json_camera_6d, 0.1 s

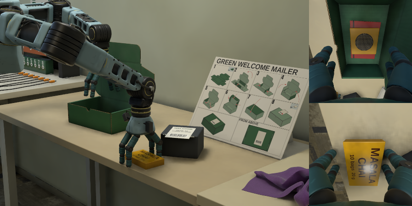R -42 167 1496, -1 98 22, 80 -13 59, 96, tips 18 -56 131, 19 56 131, -19 56 131, -19 -56 131. L -202 -47 1876, 1 97 23, 68 -18 71, 112, tips 18 64 131, 19 -64 131, -19 -65 131, -19 65 131. Base. Camera 524, -1 -97 -23
{"right": {"position": [-0.042, 0.167, 1.496], "rotation": [-0.604, -0.182, 0.776, 0.797, -0.127, 0.590], "gripper": 0.096, "thumb": [0.018, -0.056, 0.131], "index": [0.019, 0.056, 0.131], "middle": [-0.019, 0.056, 0.131], "ring": [-0.019, -0.056, 0.131]}, "left": {"position": [-0.202, -0.047, 1.876], "rotation": [-0.735, -0.151, 0.661, 0.678, -0.179, 0.713], "gripper": 0.112, "thumb": [0.018, 0.064, 0.131], "index": [0.019, -0.064, 0.131], "middle": [-0.019, -0.065, 0.131], "ring": [-0.019, 0.065, 0.131]}, "base": [0.000, 0.000, 0.000]}

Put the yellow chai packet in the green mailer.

{"right": {"position": [-0.043, 0.170, 1.497], "rotation": [-0.605, -0.183, 0.775, 0.796, -0.123, 0.592], "gripper": 0.096, "thumb": [0.018, -0.056, 0.132], "index": [0.019, 0.056, 0.131], "middle": [-0.019, 0.056, 0.131], "ring": [-0.019, -0.056, 0.131]}, "left": {"position": [-0.202, -0.047, 1.876], "rotation": [-0.735, -0.152, 0.661, 0.678, -0.178, 0.714], "gripper": 0.111, "thumb": [0.019, 0.064, 0.131], "index": [0.019, -0.063, 0.131], "middle": [-0.019, -0.064, 0.131], "ring": [-0.019, 0.064, 0.131]}, "base": [0.000, 0.000, 0.000]}
